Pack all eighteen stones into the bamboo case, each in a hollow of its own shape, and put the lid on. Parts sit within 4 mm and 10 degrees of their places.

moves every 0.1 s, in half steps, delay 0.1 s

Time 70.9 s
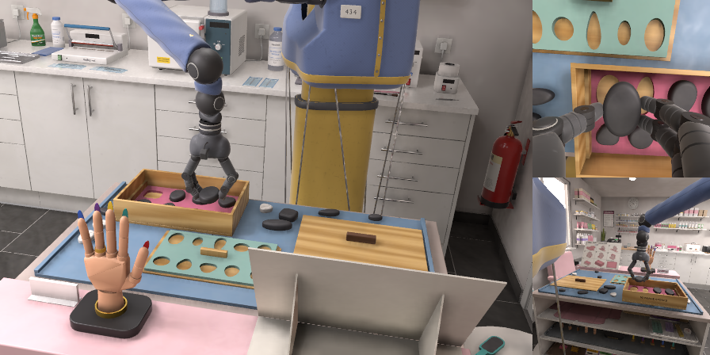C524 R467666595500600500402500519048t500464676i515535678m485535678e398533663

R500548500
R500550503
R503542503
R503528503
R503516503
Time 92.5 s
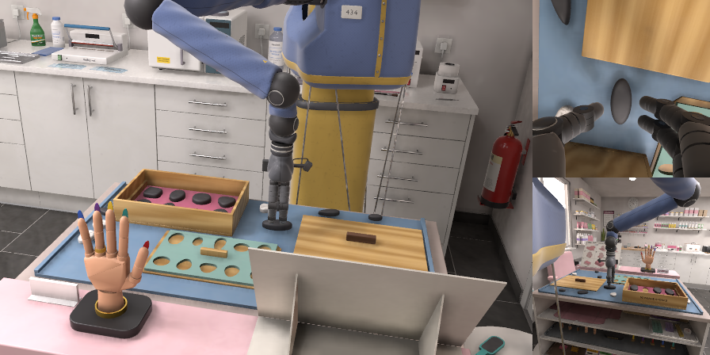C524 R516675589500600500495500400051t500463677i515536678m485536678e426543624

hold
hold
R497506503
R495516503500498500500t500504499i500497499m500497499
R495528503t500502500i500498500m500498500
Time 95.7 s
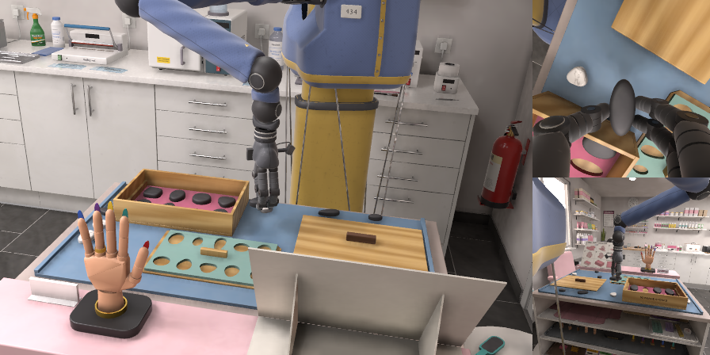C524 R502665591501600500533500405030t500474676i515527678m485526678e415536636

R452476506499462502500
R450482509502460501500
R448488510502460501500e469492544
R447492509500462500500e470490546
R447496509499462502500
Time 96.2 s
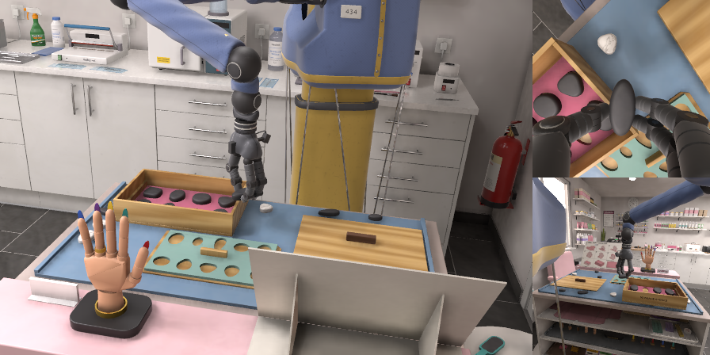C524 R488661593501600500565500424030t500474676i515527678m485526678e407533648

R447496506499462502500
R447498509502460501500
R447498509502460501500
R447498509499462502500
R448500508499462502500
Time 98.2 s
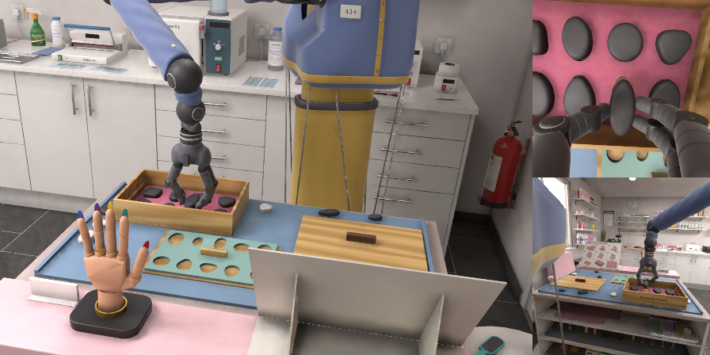C524 R454675596500600500598500481030t500474676i515527678m485526678e396536670

R503528503e505506488
R503516503e505498488
R502504501e502498494
Re501502498
hold
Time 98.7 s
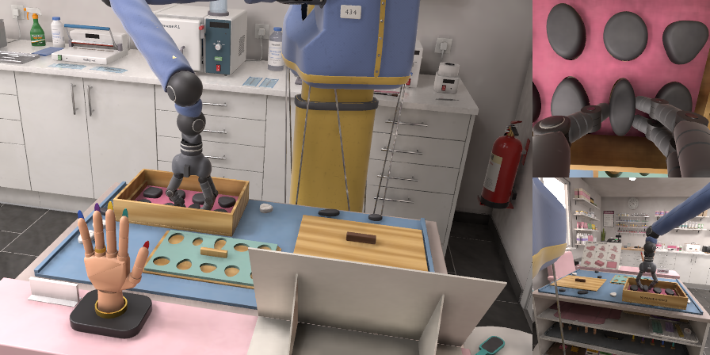C524 R455680596500600500598500481030t500474676i515527677m485526678e397537668

hold
R502498501t500516495i500488497m500486496
Rt500507498i500495499m500494499
Rt500499500i500501500m500501500
R502498504t500498500i500502500m500502500
Rt500498500i500503500m500503500
Ri500502500
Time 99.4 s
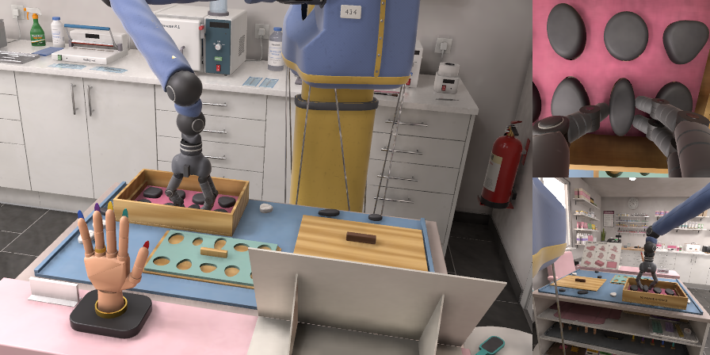C524 R454680596500600500598500481034t500472676i515529678m485528678e397537668

R502496501
R502486501t500499500
R503470500500498500500t500498500i500499500
R505452494501490498500i500499500
R509440487500480497500
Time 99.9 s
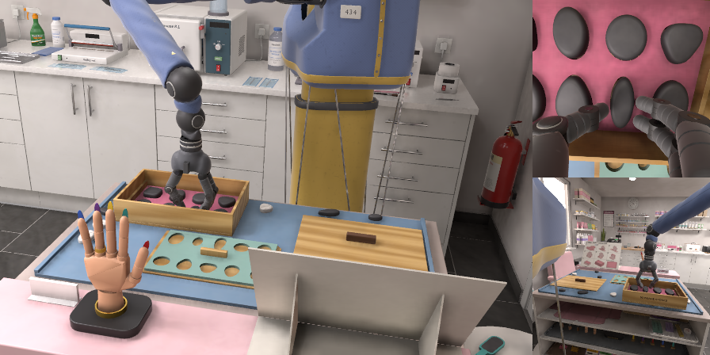C524 R455674596500600500599500484037t500470676i515530678m485529678e396536669

R511444478498470496500t500499500m500501500
R511454475501464496500
R511470470501462496500i500501500
R516482464500462497500
R517490459500462497500
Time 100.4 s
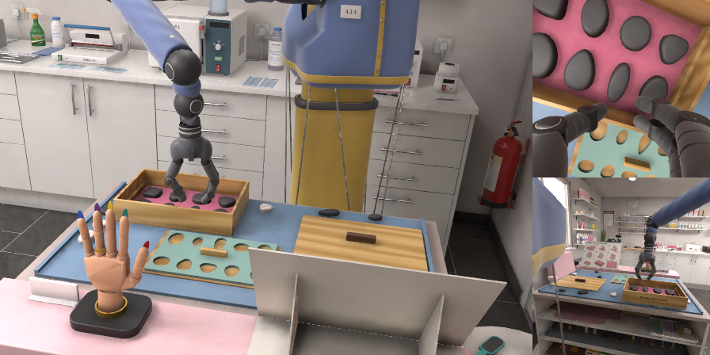C524 R457665588504600501599496516039t500469676i515530678m485530678e397533667

R517494459501460496500e520490456
R517496459501460498500
R517496459500462500500
R519498461500462500500
R517498462500462500500
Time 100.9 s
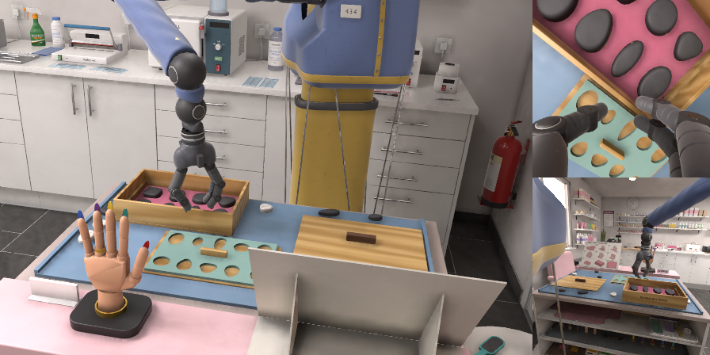C524 R462664576506600504586493550039t500469676i515530678m485530678e403531654

R517498462500462500500
R517500459498460499500
R517502459497460500500
R519504461499462502500e534492450
R517504462499462502500e536490449
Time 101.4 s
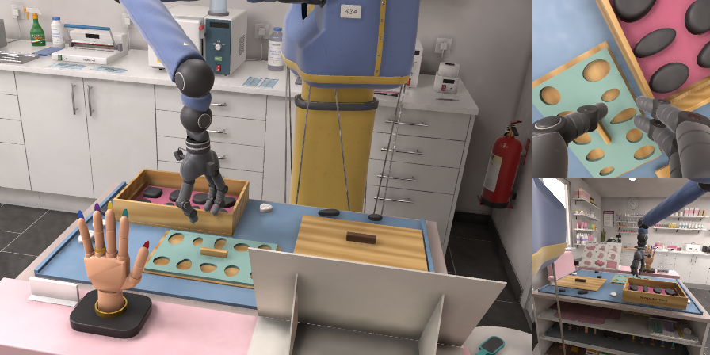C524 R466666565504600505562493578039t500469676i515530678m485530678e411530641

R517506462500462500500
R517510462500462500500
R517512462499462502500
R517514459497464500500
R520518456498468499500
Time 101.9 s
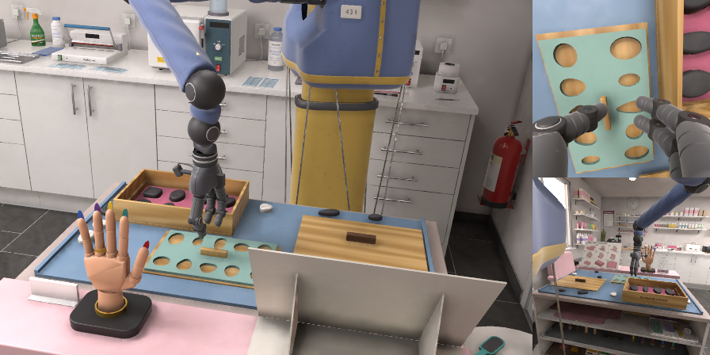C524 R470669553502600507531493595039t500469676i515530678m485530678e420529629

R519516461500476500500
R516512466499488502500
R509506481499496502500
R504500495
hold
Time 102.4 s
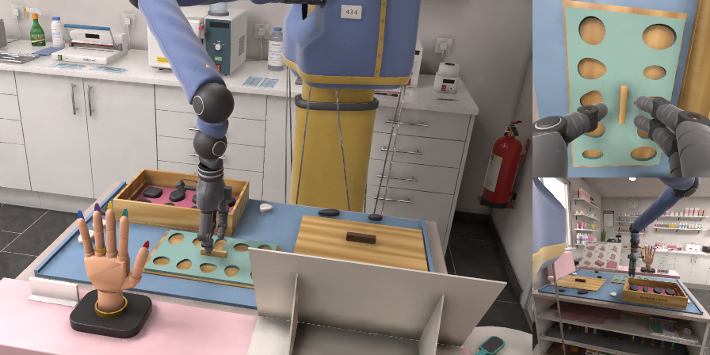C524 R472673546501600507519493598039t500469676i515530678m485530678e427531622

hold
R508494507t500502500i500498500m500498500
R513492509t500505500i500496500m500495500
hold
R505496504t500504500i500496500m500495500
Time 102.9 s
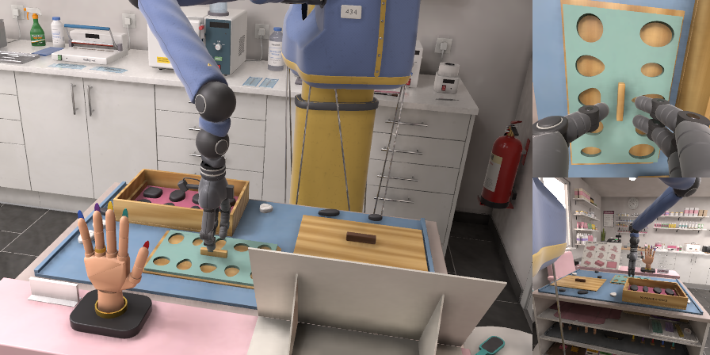C524 R474672547501600507519493598032t500473676i515527678m485526678e427531623

R503496503t500503500i500496500m500496500
Rt500500501i500501500m500499500
R502498501t500505498i500497499m500496499
R502506501t500502500i500499500m500498500e505504491
R503516503t500508497i500493498m500494498e508508488
R503528503t500512496i500490498m500491497
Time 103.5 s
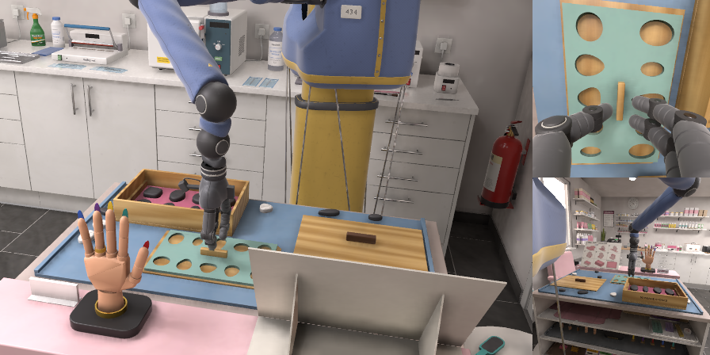C524 R474673547501600507519493598024t500477676i515524677m485522678e427531622

R503534503t500500501i500501500m500500501
R500528503t500494503i500503502m500504502
R502516501t500491503
R503506503
hold
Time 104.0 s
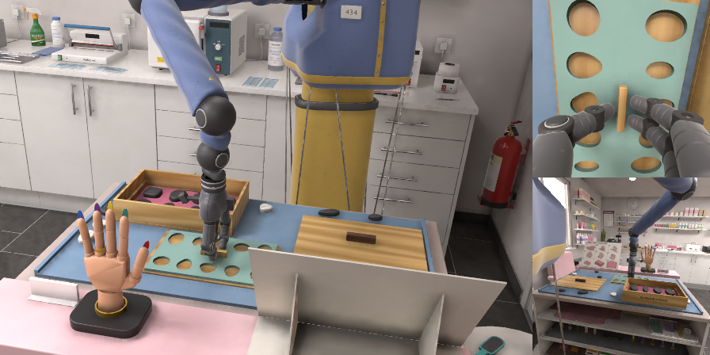C524 R474681546501600507519493598021t500478676i515523678m485521678e429534620

R502500504500498500500t500497501
Rt500497501
R502500501500500500500
Rt500501501i500496500m500496500
Rt500503501i500495500m500495500
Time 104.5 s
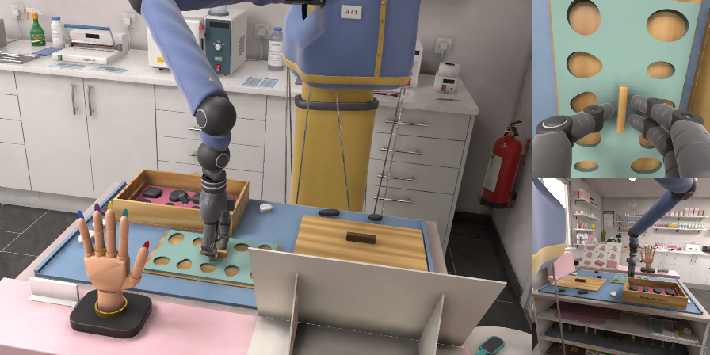C524 R474681546501600506519494598021t500478676i515522678m485522678e429535621

R502500504i500495500m500495500
Rt500504501i500495500m500495500
Rt500504500i500495500m500499500
Rt500505500i500499500
Rt500505500
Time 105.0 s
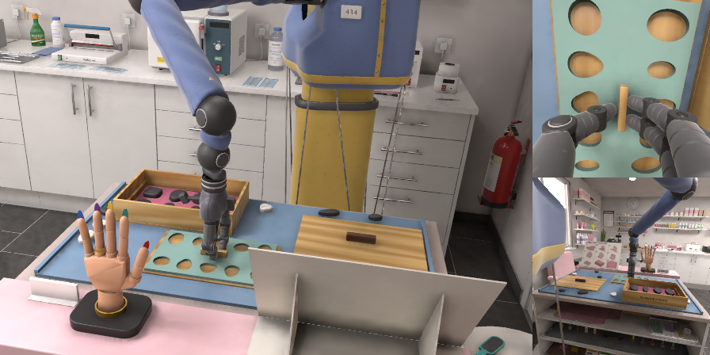C524 R474681546501600506519494598012t500483677i515517679m485517679e429535621

Rt500505500
Rt500505500
Rt500504498i500494498m500495498
Rt500515492i500485494m500485494
Rt500525486i500477490m500477490
R502498504t500528484i500475489m500476489
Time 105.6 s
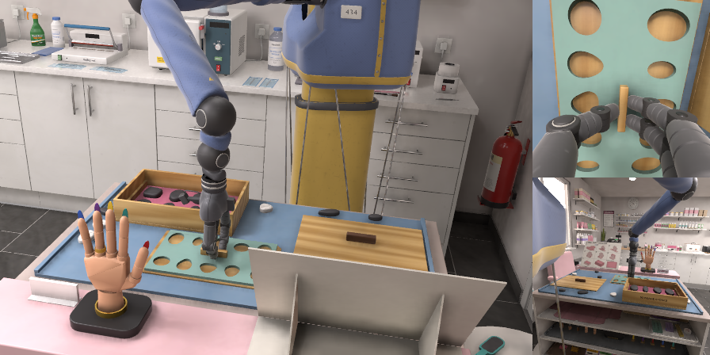C524 R474681546501600506519494598006t500487675i515516678m485516678e429535621

R502490504i500476489
R502478504
R502462504
R503448503
R502432501
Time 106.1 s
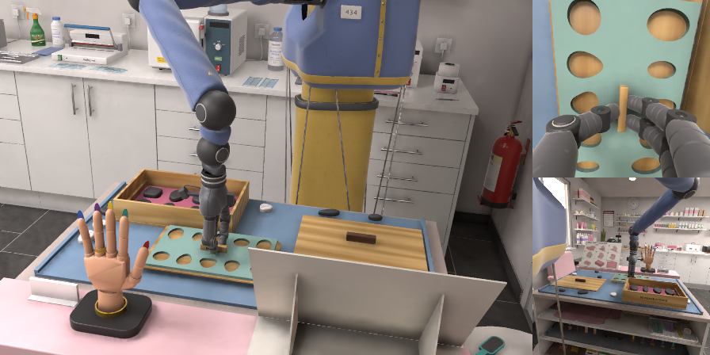C524 R474675547501600506519494598005t500487675i515515678m485515678e427532622

R500426503e493464508
R498430511500504500500
R496438520500508500500
R492456527502516501500
R491474529502522501500
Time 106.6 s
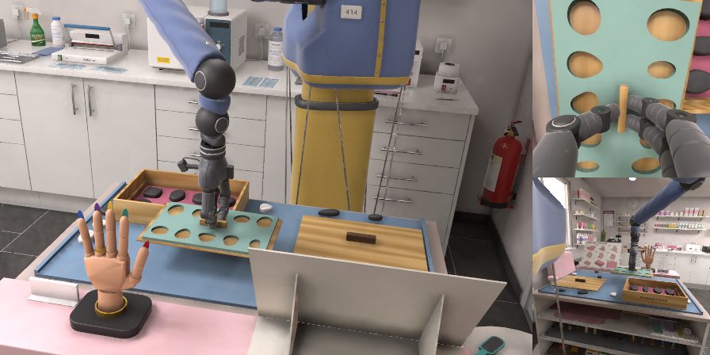C524 R473659550502600506525494597005t500487675i515515678m485515678e422524629

R492488530501530498500
R493492529501534498500
R492494527500536500500
R493494526500536500500
R494494524500538500500e487504518
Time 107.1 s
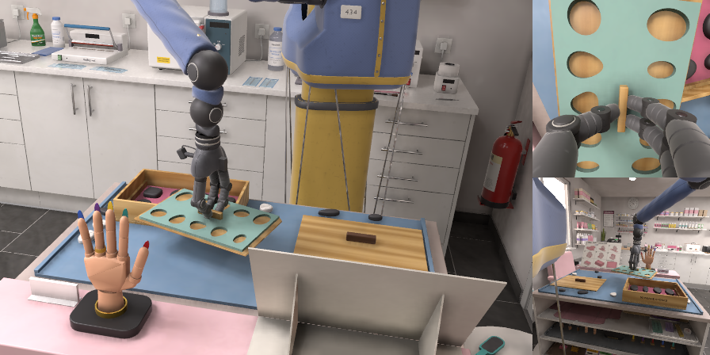C524 R470658557504600505553494584005t500487675i515515678m485515678e415526636

R494494522502538501500
R494494522500536500500
R494496522500536500500
R493496523500538500500
R494496524501538498500
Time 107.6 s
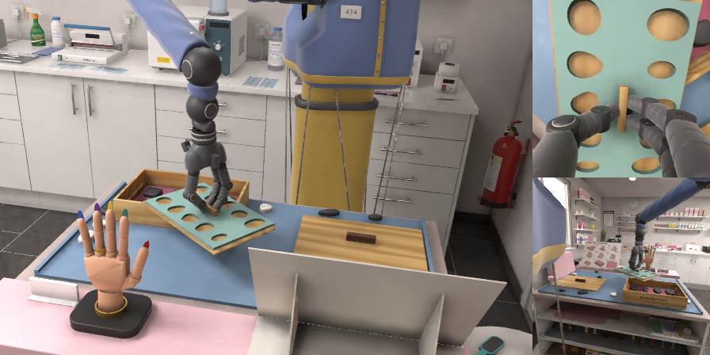C524 R468658563505600504580494560005t500487675i515515678m485515678e410527643

R494494524501536498500
R493494523500536500500
R496496523500536500500
R494496522500538500500e486502522
R494494522500538500500
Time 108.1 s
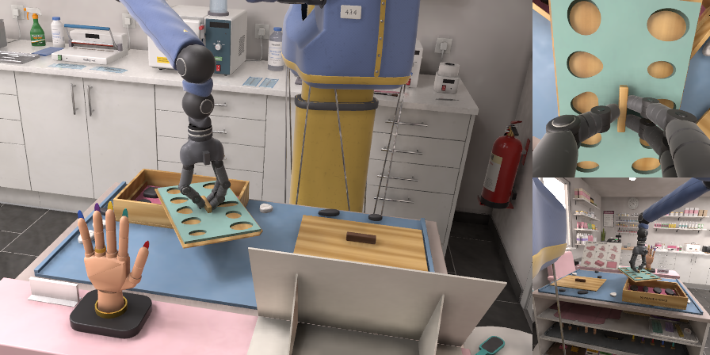C524 R466658568507600502594493533005t500487675i515515678m485515678e406529648

R496494523500536500500
R493496526500536500500
R494496524500536500500
R493496523500536500500
R494496522500538500500
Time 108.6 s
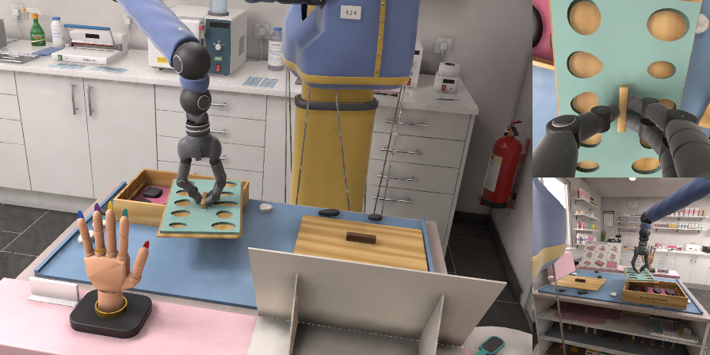C524 R464657574507600499600493495005t500487675i515515678m485515678e402531657

R496496523500538500500
R494494524500536500500
R493494523500536500500
R494496522500536500500e490498520
R493496523501538498500
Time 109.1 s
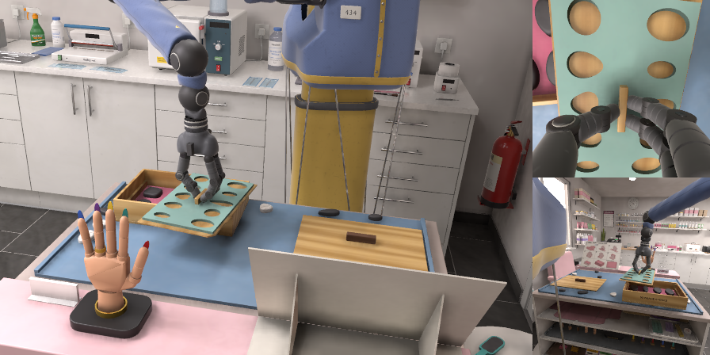C524 R462657579506600497593493464005t500487675i515515678m485515678e399532662

R496496523501538498500
R496496523500536500500
R494494524500536500500
R494496524500536500500
R496496523500538500500
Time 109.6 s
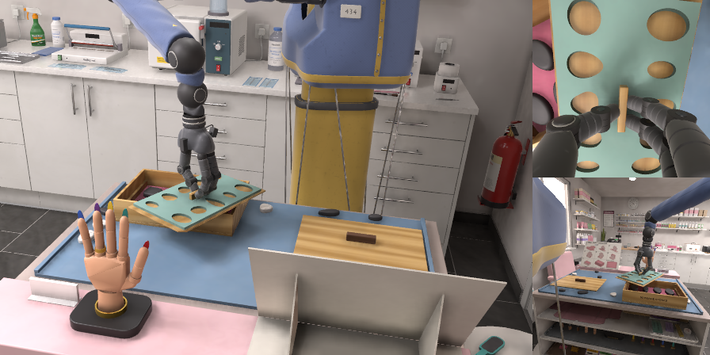C524 R460657585505600495573493432005t500487675i515515678m485515678e396533670

R494496522502538501500
R493496523502536501500
R496496523500536500500
R496496523500536500500
R493496523500538500500
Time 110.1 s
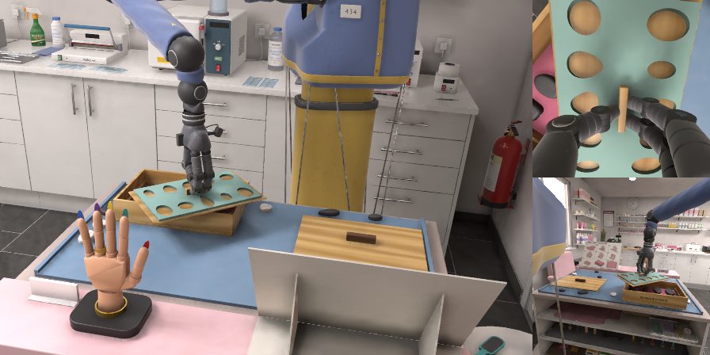C524 R458658591503600494545494411005t500487675i515515678m485515678e394534675

R494496524500538500500
R496496523500536500500
R494496522500536500500
R493496523500536500500e494498516
R493498526500536500500e494496519
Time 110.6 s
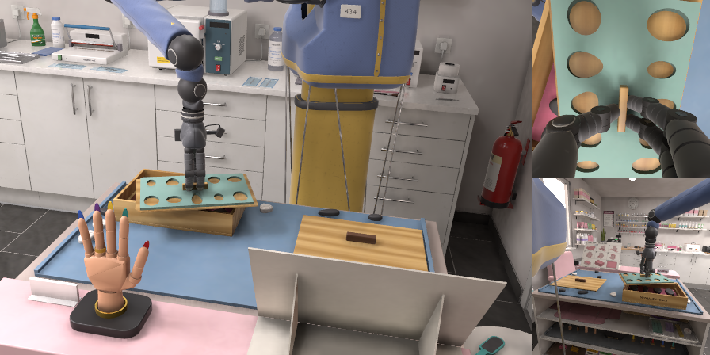C524 R456658597501600494511494401005t500487675i515515678m485515678e392534680

R495498527500534500500
R493498529500530500500
R493500529500526500500
R492502530500520500500
R492504527500514500500
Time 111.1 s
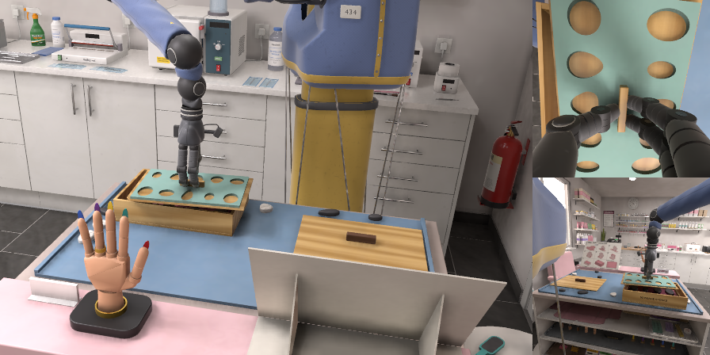C524 R454659604499600494485493401005t500487675i515515678m485515678e390535687

R496502523
R498500514502502501500
hold
hold
hold
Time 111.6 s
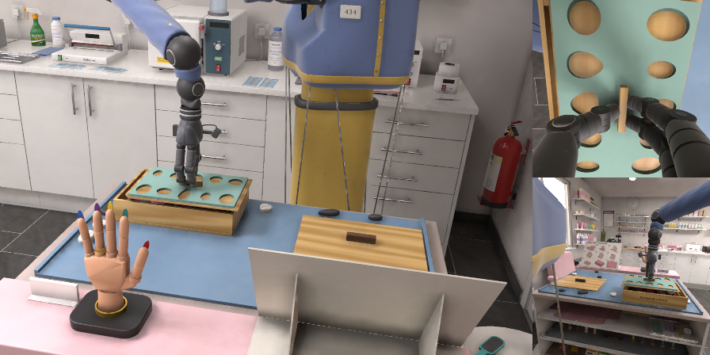C524 R452660606499600494482494402005t500487675i515515678m485515678e390535688

R498496509
R490496515
R483498522
R482500524497502500500
R484502521
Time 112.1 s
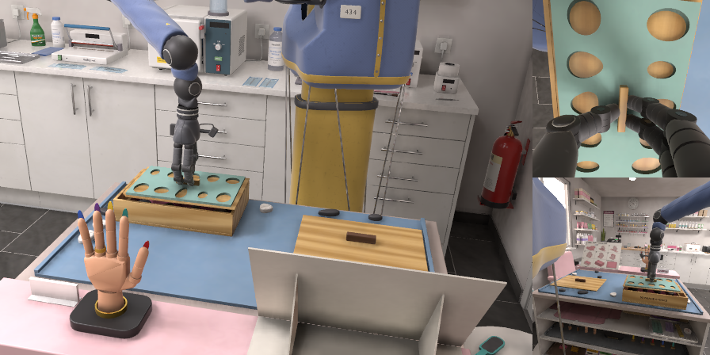C524 R449661610499600494481493402005t500487675i515515678m485515678e388536694

R488504516500500500500
R495506509
R500508503
R503508500
R502506501
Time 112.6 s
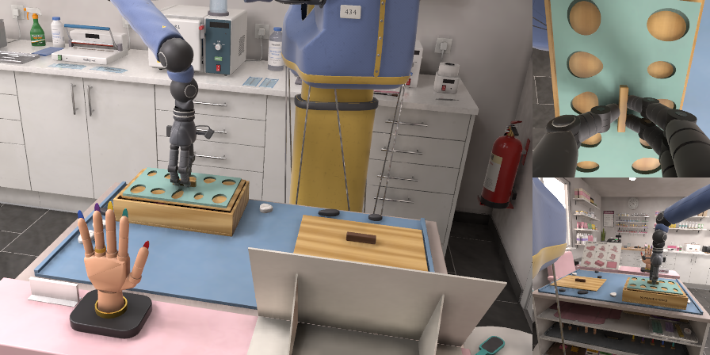C524 R447663612499600494481494402005t500487675i515515678m485515678e388536696

R502504504
R502504504
hold
hold
hold
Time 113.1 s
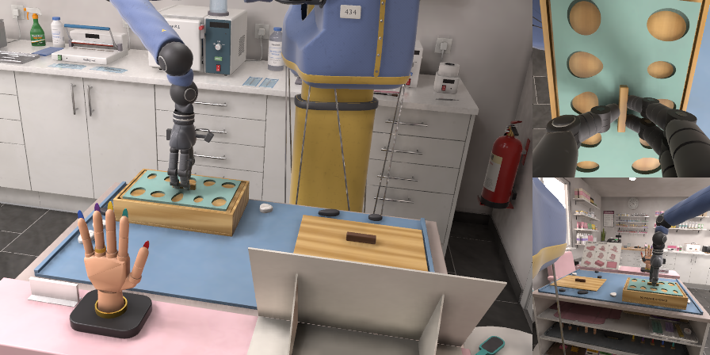C524 R447665612499600494481494402005t500487675i515515678m485515678e388536696

R503500503
R503506503
R502512501
R502516501
R502518501
R502516501
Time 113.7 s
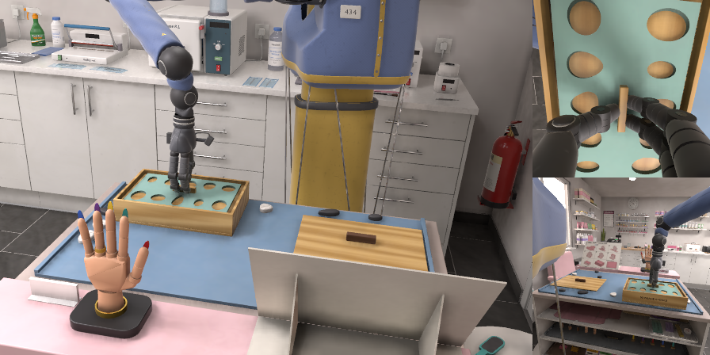C524 R447669612499600494481494402005t500487675i515515678m485515678e388537694

R503512503
R503508503
R503502503
hold
hold
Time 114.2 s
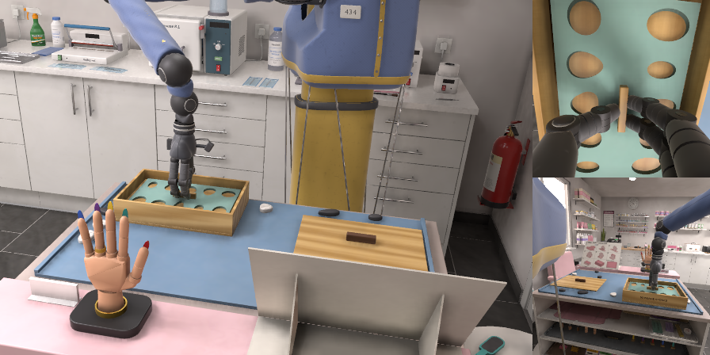C524 R447673612499600494481494402005t500488675i515515678m485515678e389537693

R502498501t500521490i500482493m500482493
Rt500507497i500494498m500494498
Rt500499500i500501500m500501500
Rt500498500i500502500m500502500
Rt500497500i500503500m500503500
Rt500496500i500504500m500504500
Rt500484501i500512500m500512500
Rt500472501i500519500m500519500
Rt500469500i500516500m500516500
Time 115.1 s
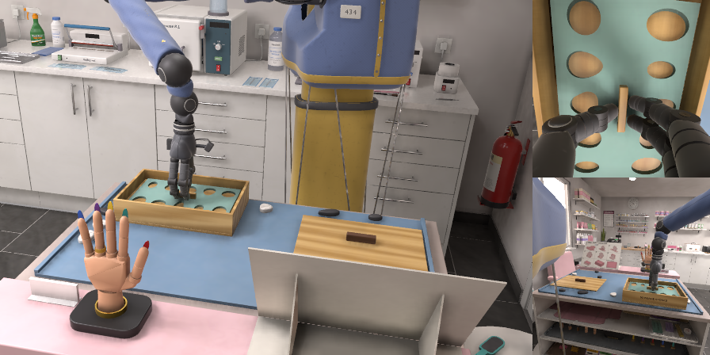C524 R447672612499600494481494402022t500480675i515524678m485524678e389537693

Rt500473500
hold
Rt500502501
R503496503t500509501
Rt500510501
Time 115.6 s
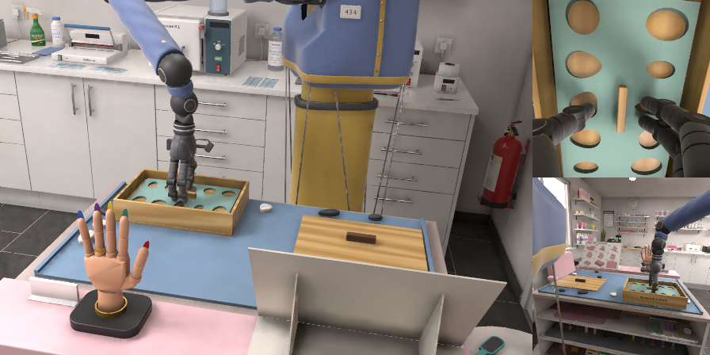C524 R447673612499600494481494402062t500453676i515537678m485537678e389537693

Rt500506501
hold
R502494501
R500484503t500501500
R496472505
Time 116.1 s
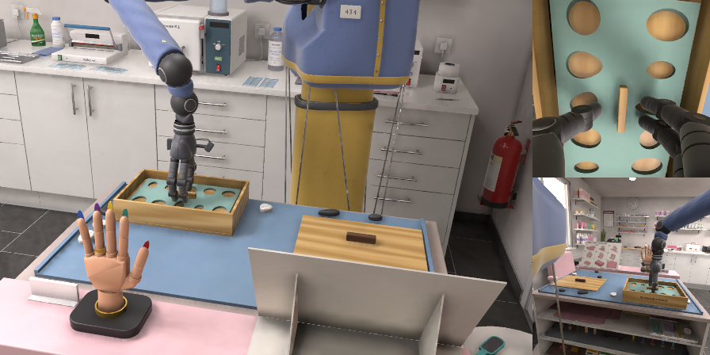C524 R447672612499600494481494402054t500461677i515537678m485537678e389537693

R475466510503500500500
R449466516
R422476522506502500500
R404484527508502499500
R394488529507502498500
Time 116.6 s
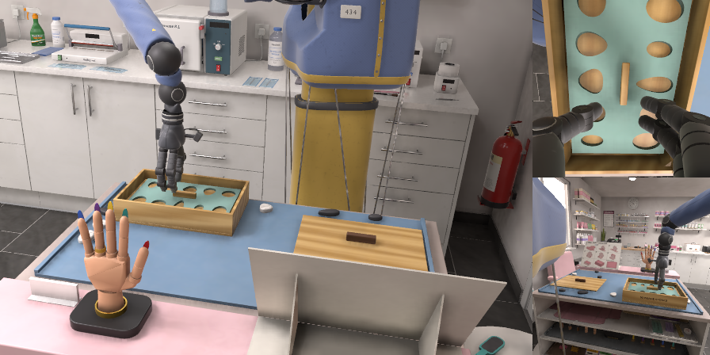C524 R434665615500600497480497402054t500461677i515537678m485537678e387536706

R393490531506502500500e497504564
R396492531e497506561
R400494529e499508552
R414500525e498500541
R433510521e500500524
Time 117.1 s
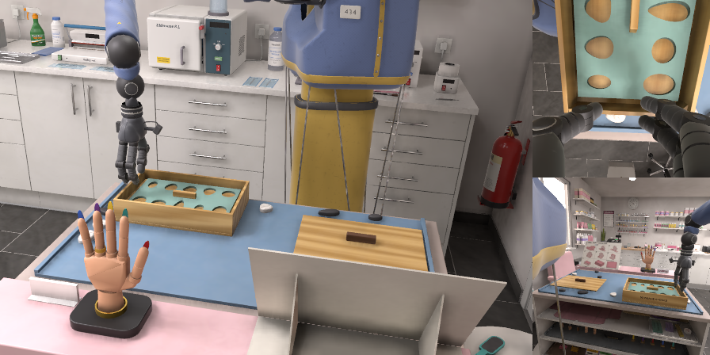C524 R408664623501600500480500402054t500461677i515537678m485537678e386537720

R458530514
R481546507499502502500
R495546503
R500534503
R503516503
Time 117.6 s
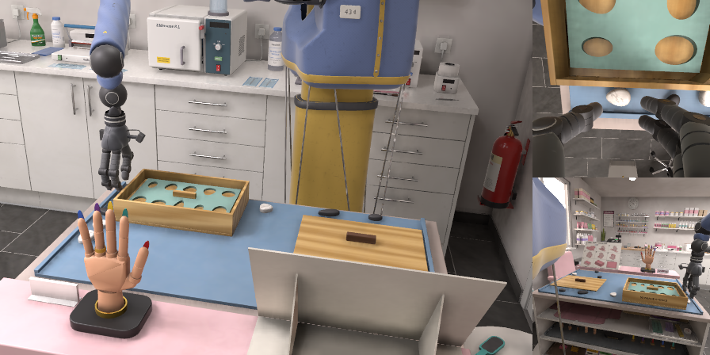C524 R397674626500600500479500402054t500461677i515537678m485537678e386537720

R503504503
hold
hold
R506504505
R508514509
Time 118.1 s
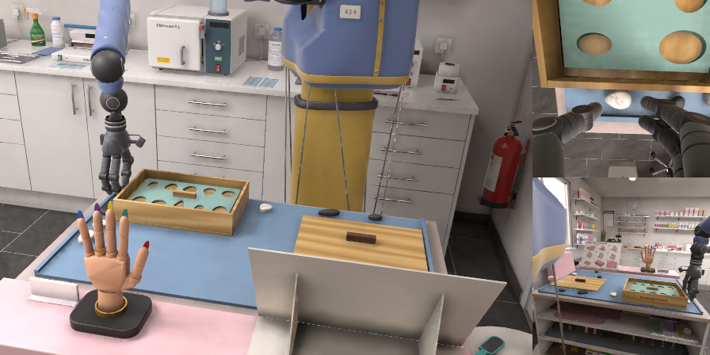C524 R397676626500600500479500402054t500461677i515537678m485537678e386537720

R506524508
R505530507
R505526504
R503516503
R502506501
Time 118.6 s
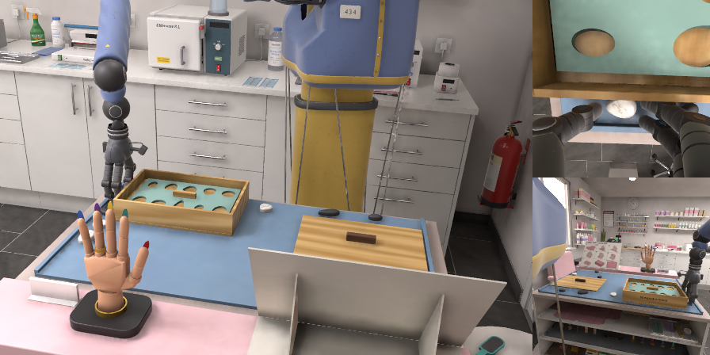C524 R398683627500600500479500402054t500461677i515537678m485537678e386537716

hold
hold
Rt500505500i500495500m500495500
hold
hold
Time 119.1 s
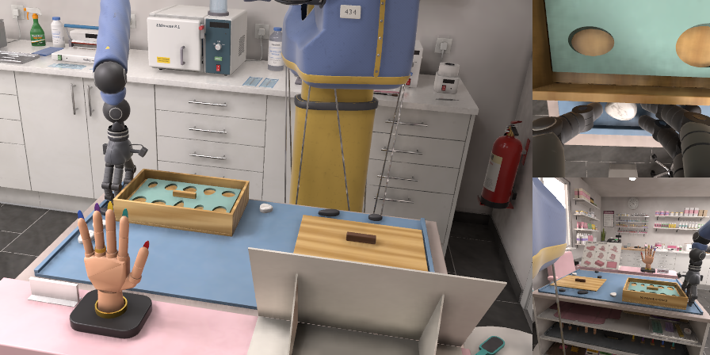C524 R398684627500600500479500402052t500462677i515536678m485535678e386537716

R502498501t500506500i500495500m500495500
Ri500495500m500495500
Rt500506500i500495500
Rt500506499i500495500m500495500
Rt500502499i500500499m500496500
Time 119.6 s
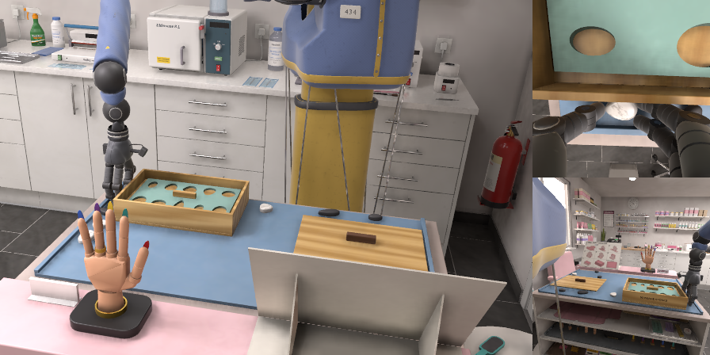C524 R398684627500600500479500402042t500465677i515530678m485529678e386537716

Rm500496500
Ri500501500m500495500
Rt500503499i500498500m500499500
Rt500507498i500495499m500498499
Rt500510498i500493499m500496499
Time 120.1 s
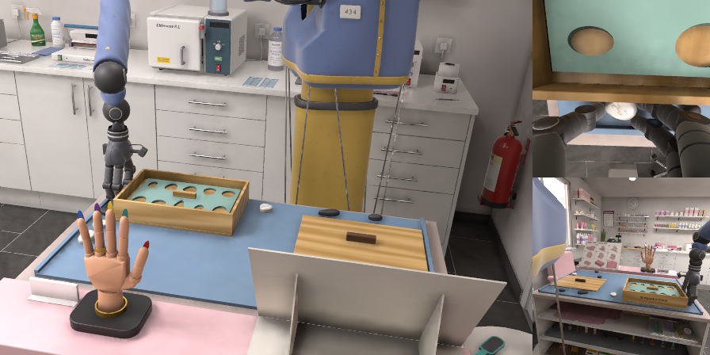C524 R398684627500600500479500402039t500466676i515530678m485525678e386537716

Rm500495498
R503492503
R503484503
R502472501i500493498
R502458501
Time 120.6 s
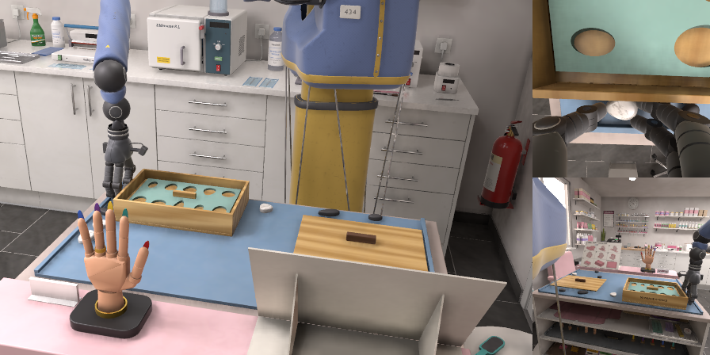C524 R398681627500600500479500402037t500468676i515530678m485525677e386537718

R503446503
R503440503e500502524
R503440500e501508517
R503444497
R504458490
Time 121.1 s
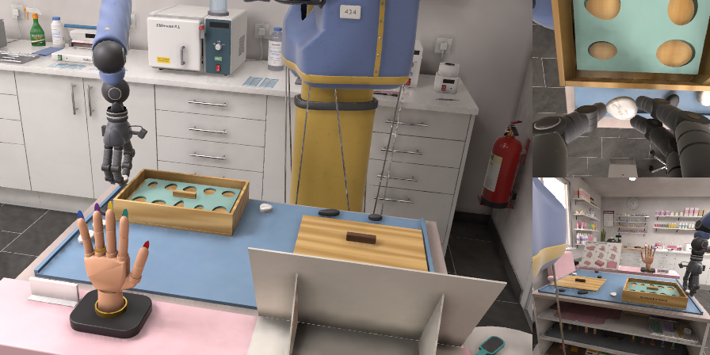C524 R398668627500600499479499402037t500468676i515530678m485525677e386537724

R505474483
R506484468
R508492454
R509496447
R511496443
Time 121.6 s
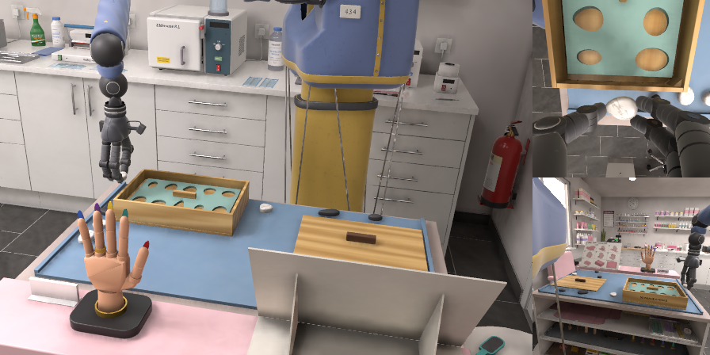C524 R400664617500600500479500402037t500468676i515530678m485525677e386536716

R510496440
R512496438
R513496440
R512496441
R512496441
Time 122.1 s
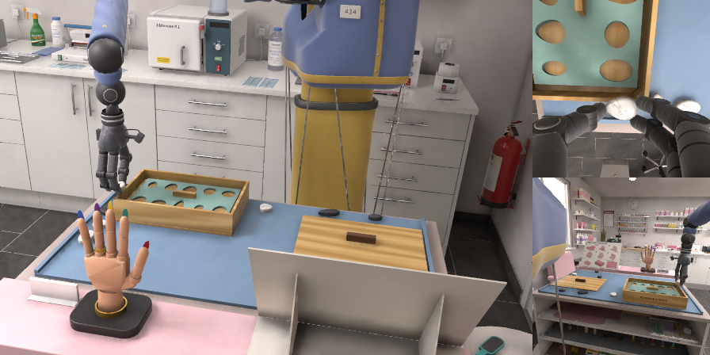C524 R402664600500600500479500402037t500468676i515530678m485525677e388536698

R510496440
R512494438
R512494438e515496431
R512498441e518494434
R511498443
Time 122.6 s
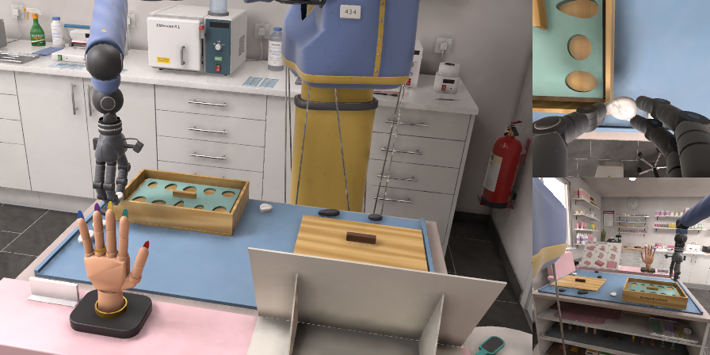C524 R404664584500600500479500402037t500468676i515530678m485525677e391535685

R510508450
R509520457
R507532461
R508540464
R508544464
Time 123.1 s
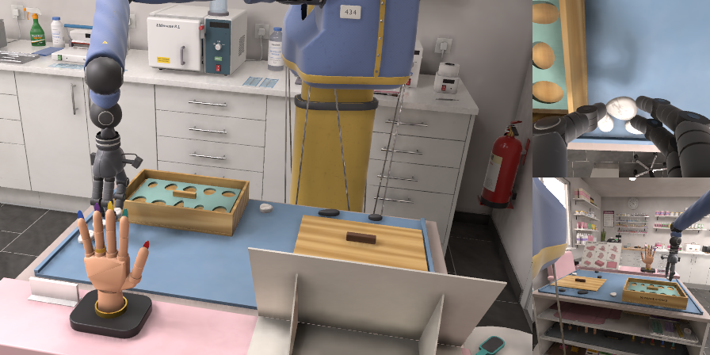C524 R406671570500600500479500402037t500468676i515530678m485525677e397537667

R508546464
R508540467
R507534474e524516452
R506526481
R505514486
